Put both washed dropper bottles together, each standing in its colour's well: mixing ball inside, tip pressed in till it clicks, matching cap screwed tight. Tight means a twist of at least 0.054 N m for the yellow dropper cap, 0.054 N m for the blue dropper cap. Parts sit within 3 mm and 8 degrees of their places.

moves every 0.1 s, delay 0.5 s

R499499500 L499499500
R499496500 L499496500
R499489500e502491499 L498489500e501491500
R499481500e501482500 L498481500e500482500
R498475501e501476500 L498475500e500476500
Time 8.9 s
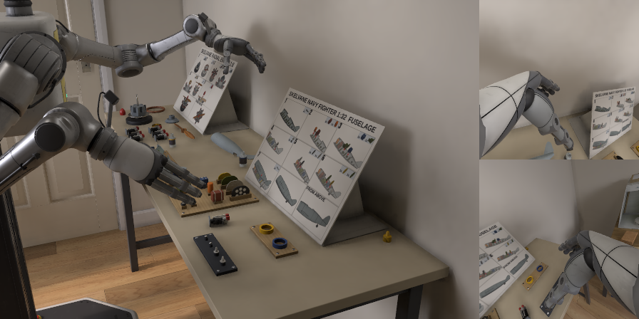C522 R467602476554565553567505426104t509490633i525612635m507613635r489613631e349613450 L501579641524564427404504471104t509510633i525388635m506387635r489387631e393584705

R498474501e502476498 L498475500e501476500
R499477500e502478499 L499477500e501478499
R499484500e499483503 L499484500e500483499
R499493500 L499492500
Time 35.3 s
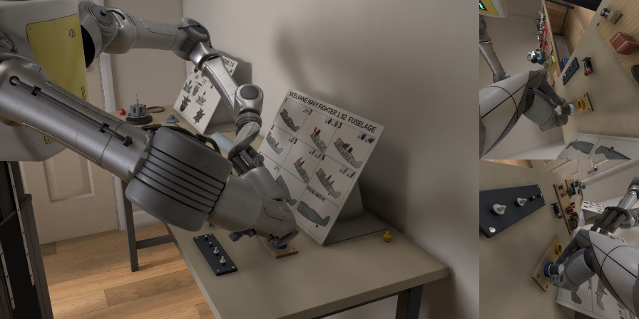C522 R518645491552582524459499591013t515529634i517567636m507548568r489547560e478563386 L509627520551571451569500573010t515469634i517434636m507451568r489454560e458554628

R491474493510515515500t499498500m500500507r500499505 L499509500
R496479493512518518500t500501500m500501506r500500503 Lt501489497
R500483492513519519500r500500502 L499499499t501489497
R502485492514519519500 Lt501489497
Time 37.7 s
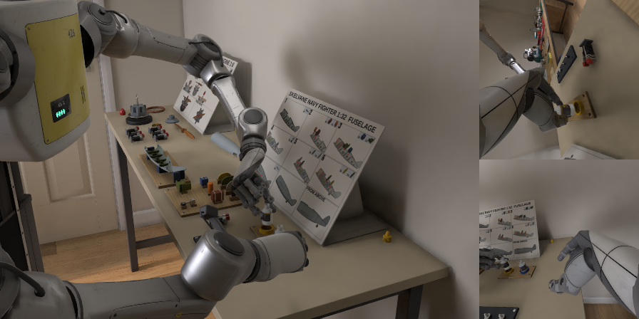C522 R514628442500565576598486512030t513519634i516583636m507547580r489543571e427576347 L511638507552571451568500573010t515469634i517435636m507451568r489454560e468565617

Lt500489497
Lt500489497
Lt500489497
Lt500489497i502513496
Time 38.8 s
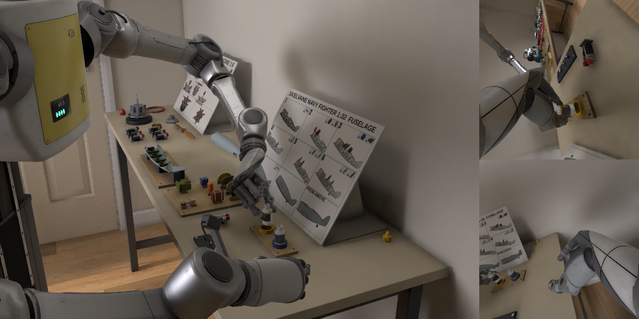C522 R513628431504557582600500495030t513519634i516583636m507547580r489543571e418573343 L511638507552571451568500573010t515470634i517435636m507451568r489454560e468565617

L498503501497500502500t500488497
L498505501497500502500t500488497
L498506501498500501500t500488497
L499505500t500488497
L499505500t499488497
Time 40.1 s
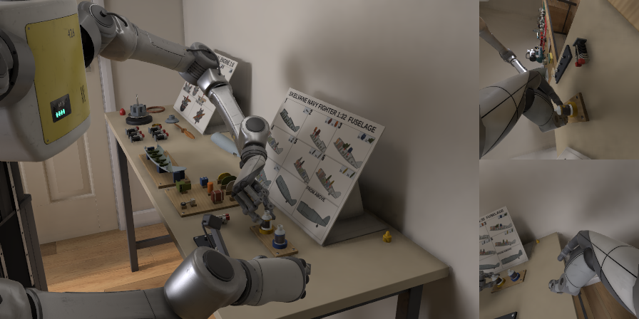C522 R514628431504557582600500495030t513519634i516583636m507547580r489543571e419573343 L511643507550570449568504573010t515470634i517435636m507451568r489454560e466571617

Lt499488497
Lt500494499i501507498
Lt500501500i500501500
Li500499500
hold
Lt500501500i500499500
Li500499500
Lt499505500i499495500m500500501r500500501
Lt499508500i500489499m500499504r500502505
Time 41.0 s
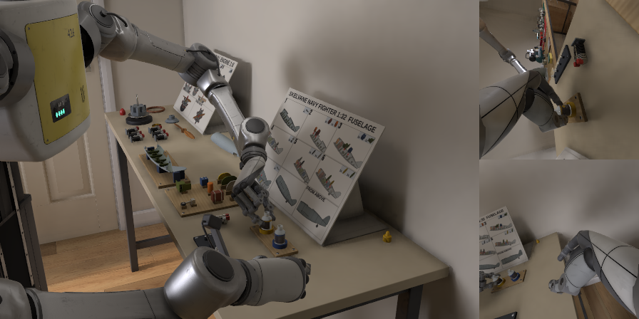C522 R514628431504557582600500495030t513519634i516583636m507547580r489543571e419573343 L511643507550570449568504573011t515470634i517435636m507451568r489454560e465572617

Lt498510500i499487499m500500505r500501506
Lt499509500i500489499m500501508r500501506
Lt499505500i500494500m499502508r500501506
Lt500501500r500501505
Lt500499500m500500503r500501504
Lt500497500m500500502
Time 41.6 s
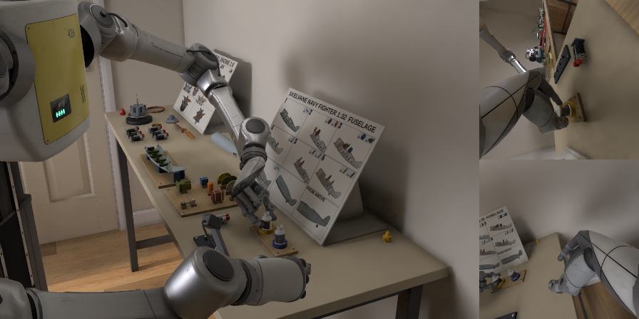C522 R514628431504557582600500495030t513519634i516583636m507547580r489543571e419573343 L511643507550570449568504573019t514475634i516428636m507451569r489454561e465572617

Lm500500501
hold
hold
hold
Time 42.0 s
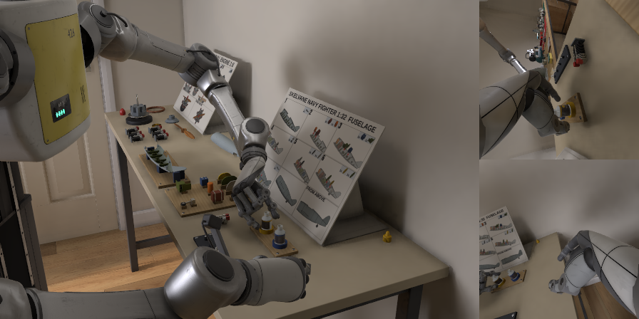C522 R514628431504557582600500495030t513519634i516583636m507547580r489543571e419573343 L511643507550570449568504573032t513483634i516418635m507453579r489456569e465572617

L496493503
L490483509
L485475512501497503500
L482471512504492509500
L480473505506487514500
L476478495508483518500
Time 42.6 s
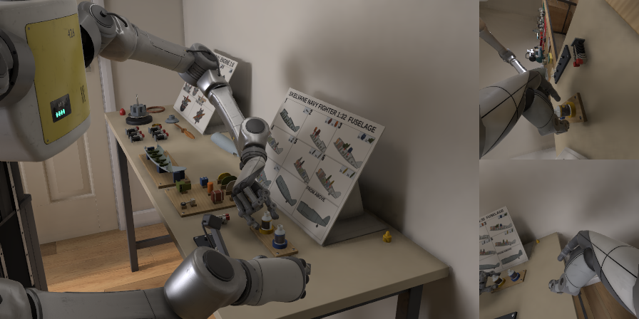C522 R514628431504557582600500495030t513519634i516583636m507547580r489543571e419573343 L511643507550570449568504573029t513481634i516417635m507453580r489457571e465572617

L472486486509482520500
L469491479509481521500
L466497476509480521500
L465503476509480521500
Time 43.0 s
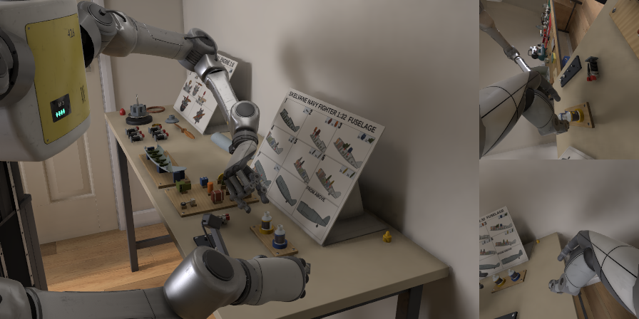C522 R513628432504557582600500495030t513519634i516583636m507547580r489543571e419573343 L504633512548576456562506578029t513481634i516417635m507453580r489457571e464562622

L468510479510481521500e537480444
L474515482510481521500e528495452
L482518488508484517500e520503462
L491518494505490511500
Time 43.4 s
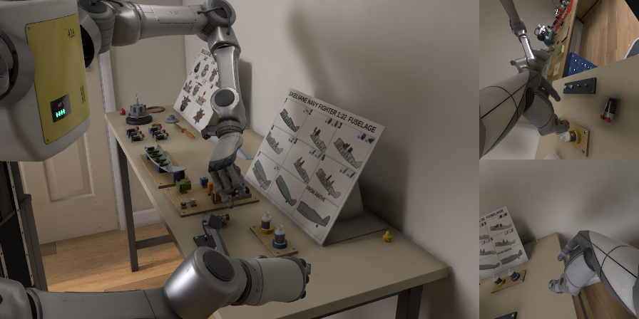C522 R514628431504557582600500495030t513519634i516583636m507547580r489543571e419573343 L492629506533592477536510593029t513481634i516417636m507453580r489457571e478539614

L497513499502495505500
L499506501500498502500
hold
hold
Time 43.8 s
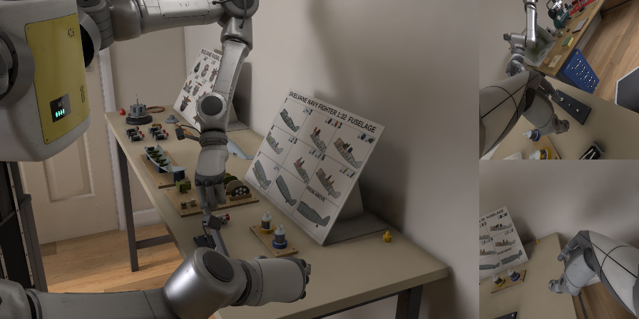C522 R514628431504557582600500495030t513519634i516583636m507547580r489543571e419573343 L479634498507600497506503600029t513481634i516417636m507453580r489457571e495529591

hold
hold
hold
hold
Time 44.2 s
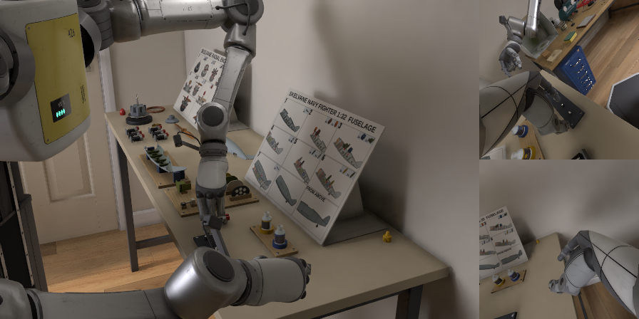C522 R514628431504557582600500495030t513519634i516583636m507547580r489543571e419573343 L478639498499600500498500600029t513481634i516417636m507453580r489457571e497532585

L499500502
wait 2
L499499501
hold
Lt500499500i500502500
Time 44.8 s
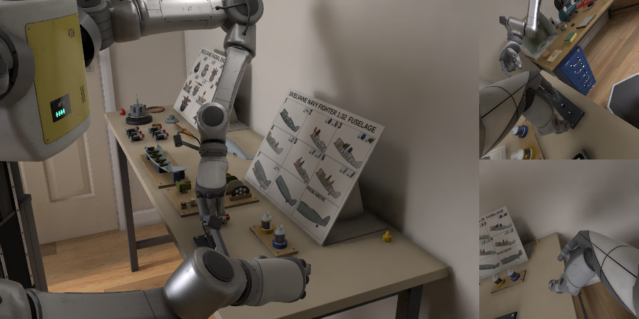C522 R514628431504557582600500495030t513519634i516583636m507547580r489543571e419573343 L478639498500600500499500600029t513481634i516417636m507453580r489457571e497532586

Lt501496500i500505500
Lt501492500i500509500
Lt502490500i500511500
Lt502490500i500512500
Lt502491500i500506500
Lt500497500i500505500
Lt500498500
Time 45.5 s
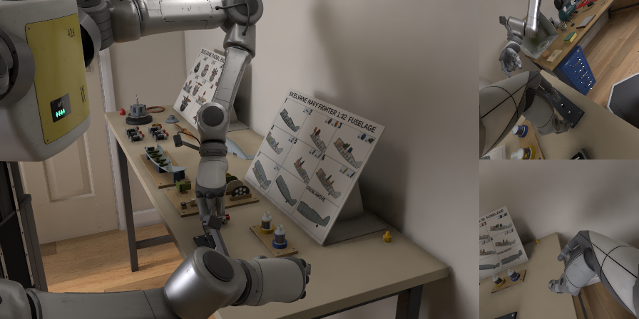C522 R514628431504557582600500495030t513519634i516583636m507547580r489543571e419573343 L478639498500600500499500600027t514480634i516419636m507453580r489457571e497532586

Li501504499
Lt500494499i501508498m500500498r500500498
L499500501t500498500i499500500m500500501r500500501
L498506500t500498500i500502500m500500501r499500500
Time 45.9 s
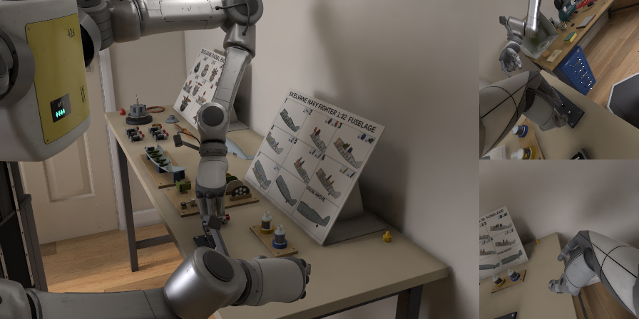C522 R514628431504557582600500495030t513519634i516583636m507547580r489543571e419573343 L478639498500600500499500600011t515469634i517431636m507453580r489457571e497532586

L497511500t499502501i499496501r500500501
L497514501
L498514501500500499500t500501500
L497512500
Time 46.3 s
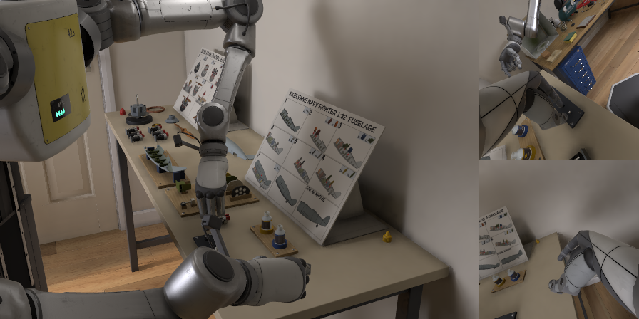C522 R514628431504557582600500495030t513519634i516583636m507547580r489543571e419573343 L478639498500600500499500600005t516466634i517436635m507453580r489457571e497532586

L498508500
L499504501
L499501501
Li500499500
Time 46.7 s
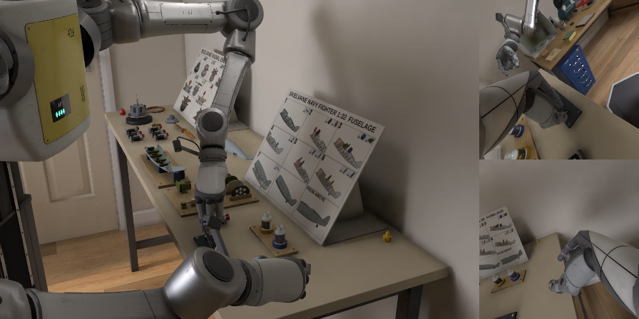C522 R514628431504557582600500495030t513519634i516583636m507547580r489543571e419573343 L477643498500600500499500600005t516465635i517435635m507453581r489457571e497536586

hold
Lt500499500i500501500
Lt501496500i501504500
hold
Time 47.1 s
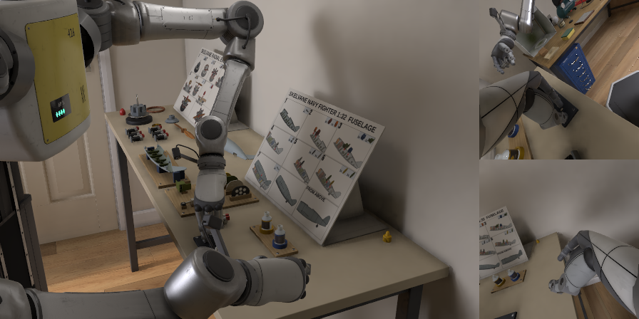C522 R514628431504557582600500495030t513519634i516583636m507547580r489543571e419573343 L477647498500600500499500600005t516465634i517435635m507453581r489457571e497540586

Lt501496500i501505500
Lt500496500i500505500
Li500505500
Lt501496500i500501499
Lt500499500i501503499
Lt500498499i501505498m500500498r500500498
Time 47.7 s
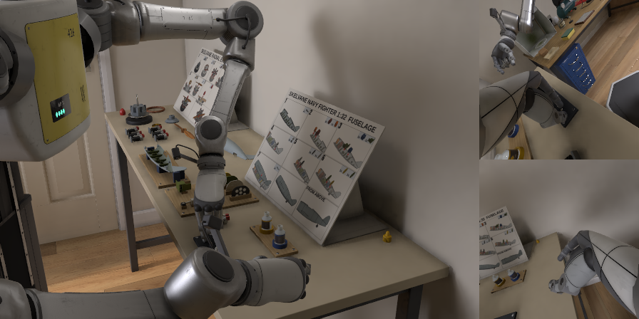C522 R514628431504557582600500495030t513519634i516583636m507547580r489543571e419573343 L476647498500600500499500600002t516463634i517436636m507453581r489457571e497540586

Lt500498499m500500497r500500497
Lm500500496
Lm500500497r500499498
Lm500500497r500499498
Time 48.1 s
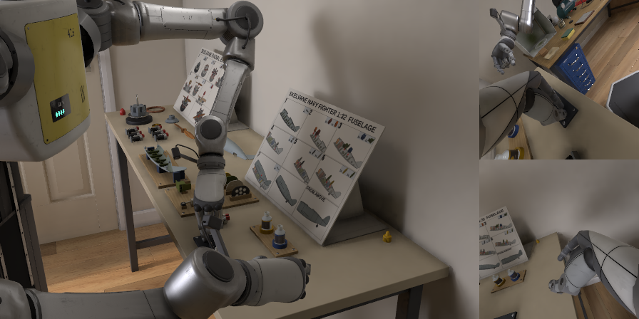C522 R514628431504557582600500495030t513519634i516583636m507547580r489543571e419573343 L476647497500600500499500600000t517459634i517440636m507453581r489457571e497540586

hold
L499496501
L499492501
L500488501500498500500t500497499
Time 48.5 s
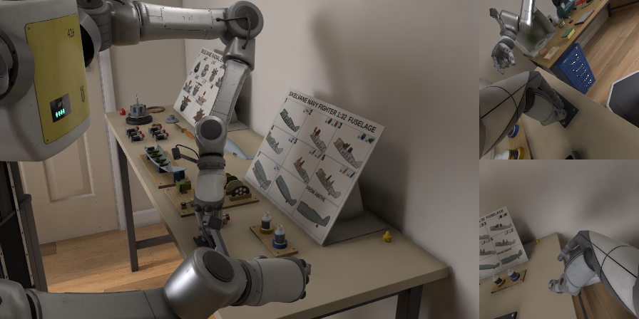C522 R514628431504557582600500495030t513519634i516583636m507547580r489543571e419573343 L476647497500600500499500600000t517459634i518440636m507453578r489456569e497540586

L502487502500496500500
L508487504500492500500
L515490506500490500500
L521492508500489500500e496490507
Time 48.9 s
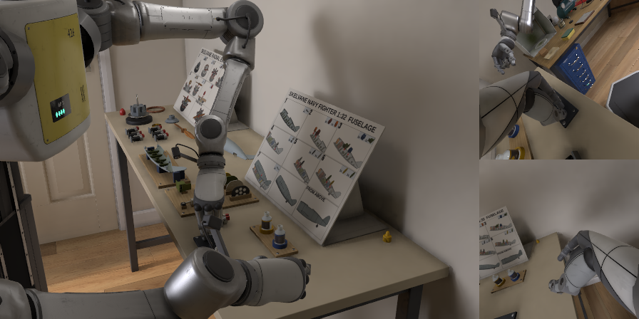C522 R514628431504557582600500495030t513519634i516583636m507547580r489543571e419573343 L476647497500600500499500600000t517459634i518441635m507453575r489455567e497540586

R499499501 L525492509500489500500
L529491510500489500500
L531490510500489500500
L533487511500488499500
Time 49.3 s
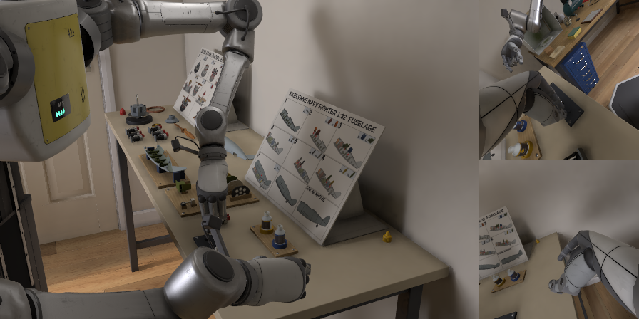C522 R514628431504557582600500495030t513519634i516583636m507547580r489543571e419573343 L478642498500600500492500600000t517459634i518441635m507453575r489455567e497535587

L535483511500487499500
L535478510500485499500
L532476508500484500500
L526478506500481500500e498479498
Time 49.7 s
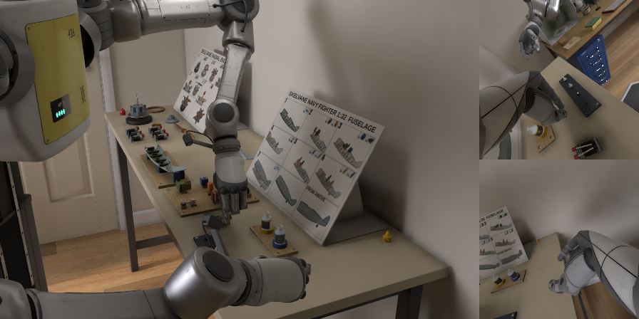C522 R514628431504557582600500495030t513519634i516583636m507547580r489543571e419573343 L491638502500600500475500597000t517459634i518441635m507453575r489455567e495531591

L519484504500479499500e501484494
L510497502500484499500e503499494
L502508501500491499500
L499509501500496499500
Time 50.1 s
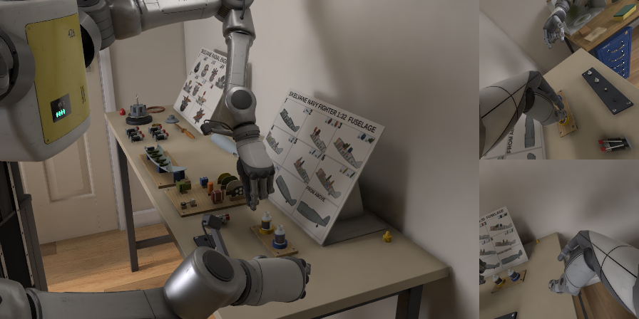C522 R514628431504557582600500495030t513519634i516583636m507547580r489543571e418573343 L505631506500600500456500590000t517459634i518441635m507453575r489455567e492524595

L498504501
hold
L498499500500500500500
hold
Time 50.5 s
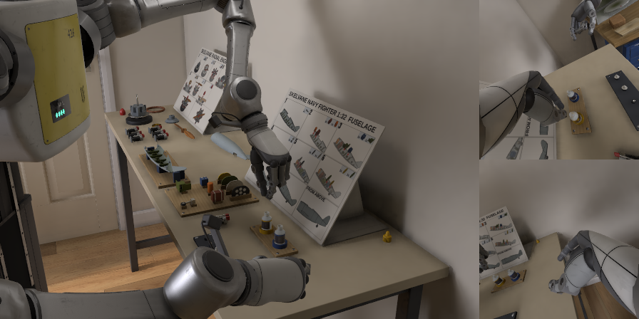C522 R513628431504557582600500495030t513519634i516583636m507547580r489543571e419573343 L513627507499600500435500576000t517459634i518441635m507453575r489455567e492518594

hold
L500500501
hold
L499500501
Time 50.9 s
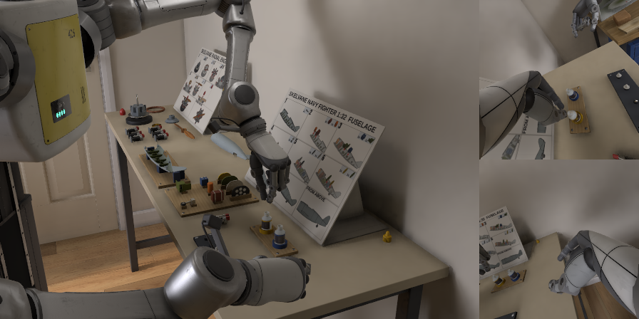C522 R514628431504557582600500495030t513519634i516583636m507547580r489543571e419573343 L512628507500600500433500575000t517459634i518441635m507453575r489455567e492521594

L498505500
L498511499
L499513500
L500512501
L499509501
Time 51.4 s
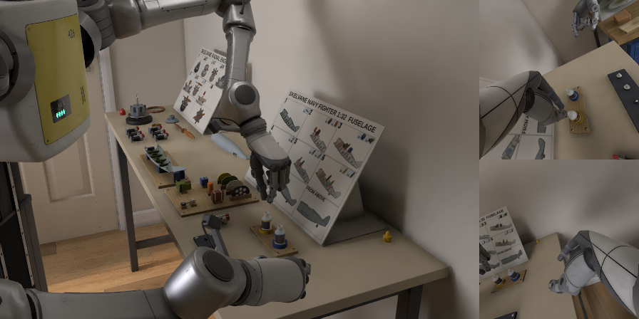C522 R514628431504557582600500495030t513519634i516583636m507547580r489543571e419573343 L513629507500600500433500575000t517459634i518441635m507453575r489455567e492521594

L499505500
hold
L499500501
hold
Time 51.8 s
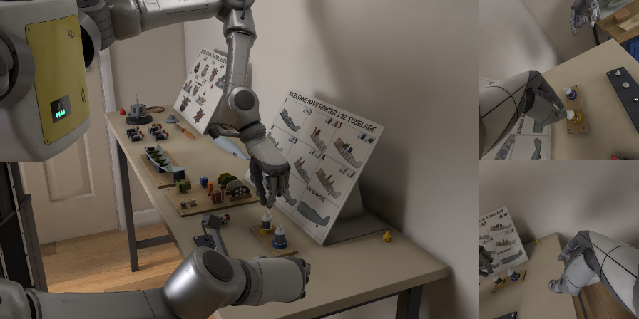C522 R514628431504557582600500495030t513519634i516583636m507547580r489543571e419573343 L512632507500600500433500575000t517459634i518441635m507453575r489455567e493525593

hold
Li500502499
Lt500499500i500501500
Lt500501500i500499500
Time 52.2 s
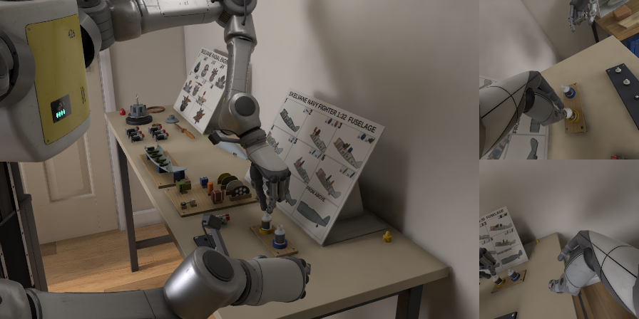C522 R514628431504557582600500495030t513519634i516583636m507547580r489543571e419573343 L512635507500600500433500575000t517459634i518441635m507453575r489455567e493528593

hold
Lt500501500i500499500
Lt500501500i500499500
Lt500503500i500497500
Lt499507500i499493500m500500502r500500501
Li499492500r500501503
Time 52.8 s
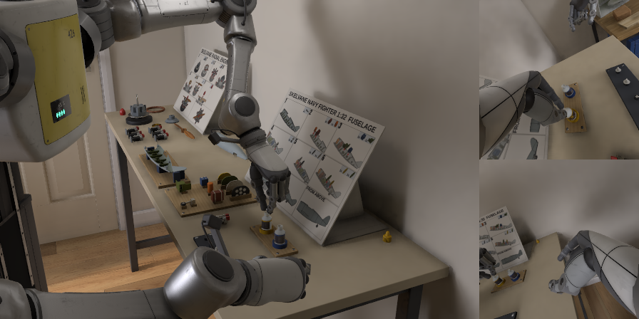C522 R514628431504557582600500495030t513519634i516583636m507547580r489543571e419573343 L512635507500600500433500575000t517460634i518440636m507453575r489455567e493528594

Li499493500m500500502r500501504
Lm500500502
Lt500501500m500500502
Lm500500502r500500501
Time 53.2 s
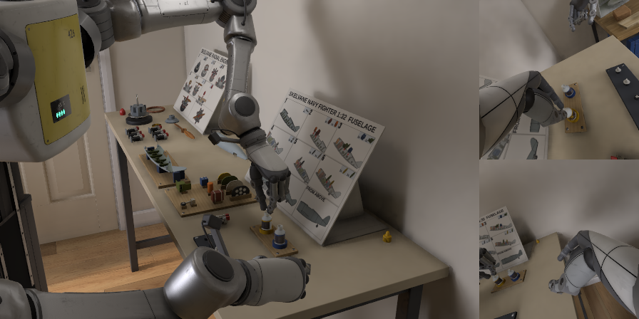C522 R514628431504557582600500495030t513519634i516583636m507547580r489543571e419573343 L512635507500600500433500575000t517461634i518439635m507453575r489455567e493528594

Lm500500502
hold
hold
L498498500500501500500
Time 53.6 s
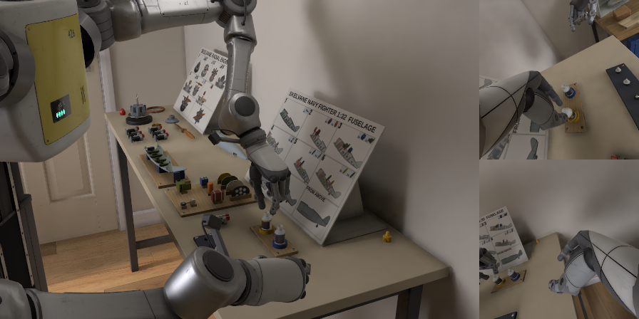C522 R514628431504557582600500495030t513519634i516583636m507547580r489543571e419573343 L512635507500600500433500575009t516467634i517431635m507453577r489457570e493528594

L497489500500504500500
L493482499500508500500
L479490493500514500500
L464503487500518500500e505503492
L457508481500519500500e509509486
L455506478500517500500e511509481
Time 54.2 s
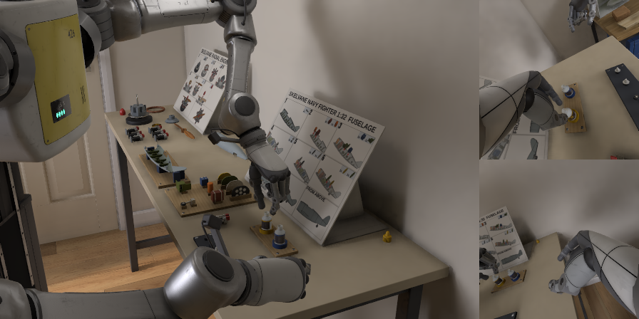C522 R514628431504557582600500495030t513519634i516583636m507547580r489543571e419573343 L512635507500600500434500575010t515468634i517430635m507453580r489457571e493528593

L457503477500515500500e512507478
L462501478500514501500
L469503481500514501500
L476507486500514500500
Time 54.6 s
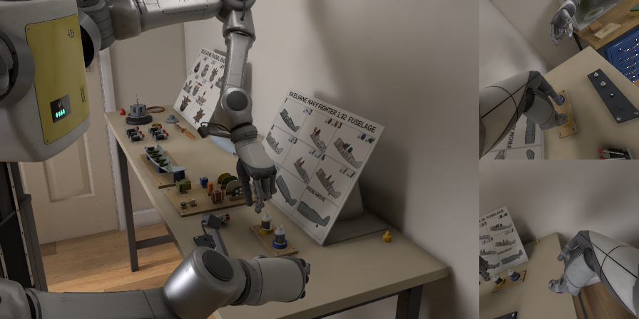C522 R513628431504557582600500495030t513519634i516583636m507547580r489543571e418573343 L502632503500600500451500587010t515468634i517430635m507453580r489457571e493524593

L486512492499510500500
L495514498499505501500
L499509501
hold
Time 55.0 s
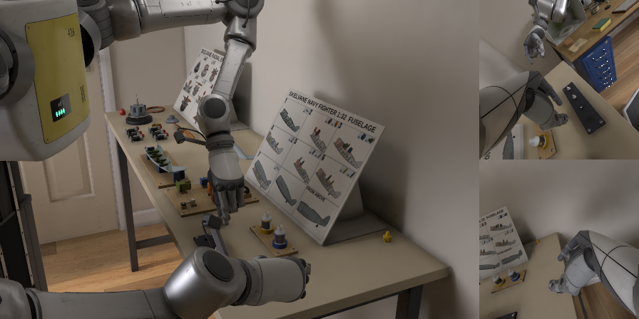C522 R514628431504557582600500495030t513519634i516583636m507547580r489543571e419573343 L485634493500600500472500596010t515468634i517430635m507453580r489457571e498528584

hold
hold
hold
hold
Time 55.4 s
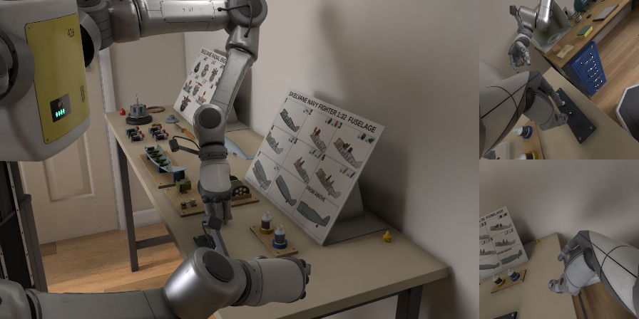C522 R514628431504557582600500495030t513519634i516583636m507547580r489543571e419573343 L481639490500600500484500599010t515468634i517430635m507453580r489457571e500533579

L498506501t501497500i500503500
L497512501500500499500t500497499i500502499
L497515501t500496499i500503499m500500498r500500498
L498515501t500499500i500501500m499500500r500500501
L498512501t500499500i500501500m500500499r500500499e501510495
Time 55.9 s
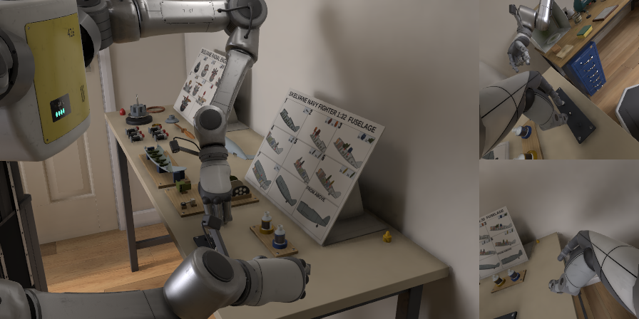C522 R514628431504557582600500495030t513519634i516583636m507547580r489543571e418573343 L481639490500600500484500599010t515468634i517430635m507453580r489457571e500534579

L498508501m500500498r500500499e501506496
Lt500501501i500499501m500500501r500500501e500504498
Lt499500500i500499500m500500501r500500501
Lt500498500i500501500m500501500r500500499
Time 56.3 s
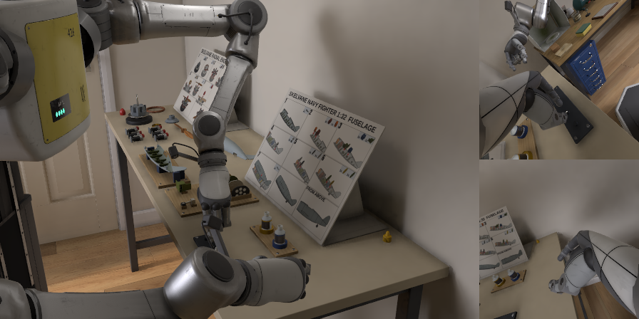C522 R514628431504557582600500495030t513519634i516583636m507547580r489543571e418573343 L480643490500600500484500599006t516465634i517433635m507453580r489456571e500538579

L499500501t500499500i499501500m500500501r499500500
Lt500499500r500500501
Lt501497500i500503500r500500501
Lt501496500i501504500
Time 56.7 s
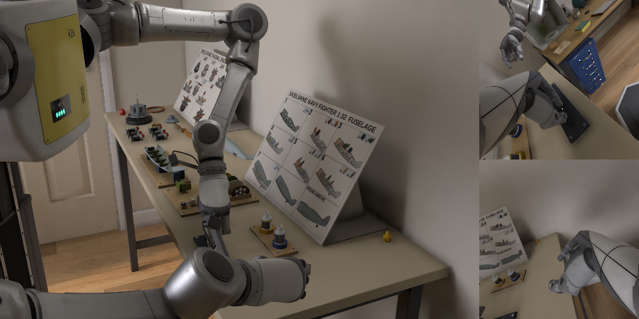C522 R514628431504557582600500495030t513519634i516583636m507547580r489543571e418573343 L480647490500600500484500599005t516465634i517434635m507453578r489457570e500541578

Li501505500
Lt500497500i500504500
Lt500497500i500504500
Lt500496500i500505500
Lt500499499i500502499
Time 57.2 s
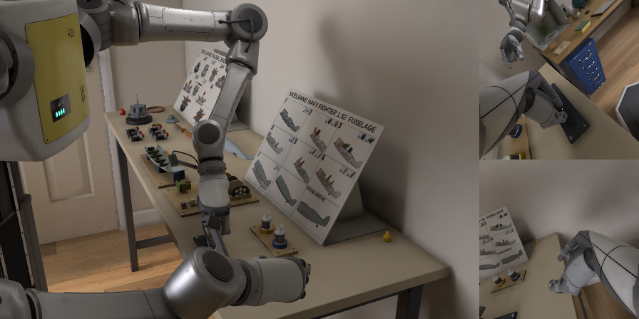C522 R514628431504557582600500495030t513519634i516583636m507547580r489543571e418573343 L480647490500600500484500599004t516464634i517434635m507453580r489457571e500541578

L499500501501500500500t500498499i501503499m500500497r500500498
Lr500500497
L499499501m500500496r500500497
Lm500500497r500499497
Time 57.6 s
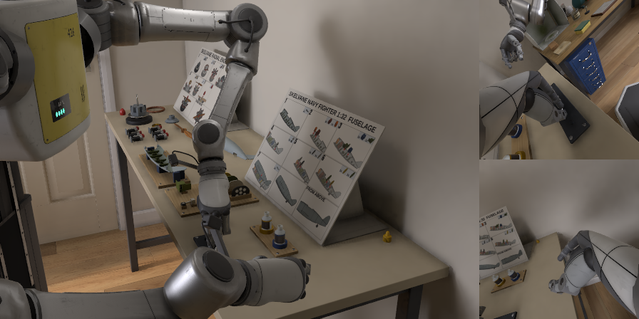C522 R514628431504557582600500495030t513519634i516583636m507547580r489543571e418573343 L480647490500600500484500599000t517460634i517439636m507453580r489457571e500541578

hold
hold
hold
L499496501
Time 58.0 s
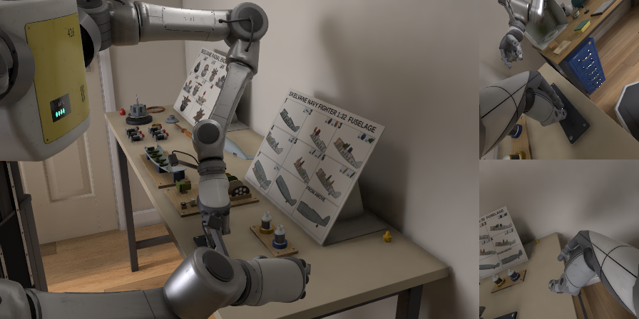C522 R514628431504557582600500495030t513519634i516583636m507547580r489543571e418573343 L480647490500600500484500599000t517459634i517439636m507453579r489456570e500541577

L499492501
L500488501500499500500t500497500i500503499
L502486500500497500500
L507486500500494500500t500497499
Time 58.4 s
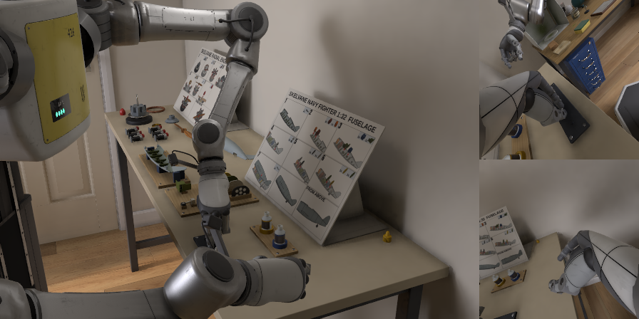C522 R514628431504557582600500495030t513519634i516583636m507547580r489543571e418573343 L480647490500600501484499599000t517459634i518439636m507453575r489455567e500540577

L515489500500491500500t500496499i500503499
L521492500499490500500
L526493501499490500500
L530493501500490500500
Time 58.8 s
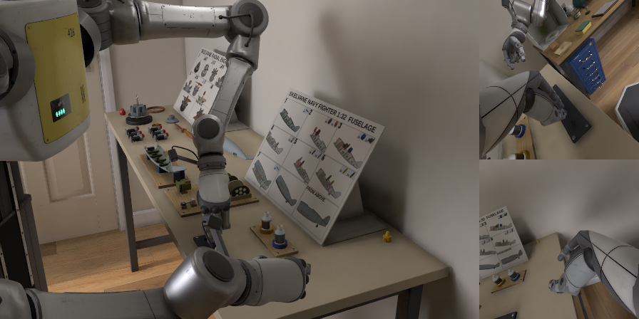C522 R514628431504557582600500495030t513519634i516583636m507547580r489543571e418573343 L480644490500600501483499598000t517459634i518440636m507453575r489455567e500538578

L533491501500490500500e500487499
L535488501500490499500e500485499
L537485501500489499500e500483499
L537480502499488499500e499480498
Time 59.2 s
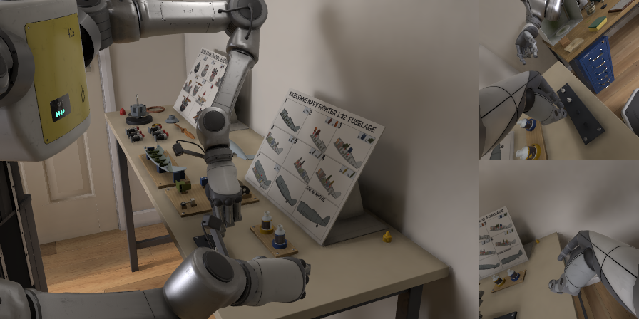C522 R514628431504557582600500495030t513519634i516583636m507547580r489543571e418573343 L485640490500600500472500596000t517458634i517440635m507453575r489455567e500534579

L535479503499488500500e499478497
L531479503500487500500e499479496
L525482502500487499500
L515494502500488499500
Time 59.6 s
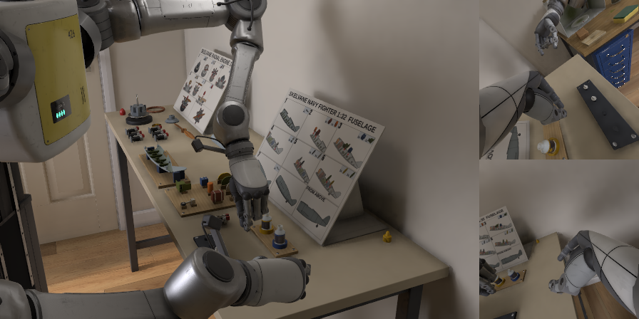C522 R514628431504557582600500495030t513519634i516583636m507547580r489543571e419573343 L499636490499600500459499591000t517458634i517440635m507453575r489455567e500529579

L507504502500491499500
L501507502500495500500
hold
L499500501500500499500
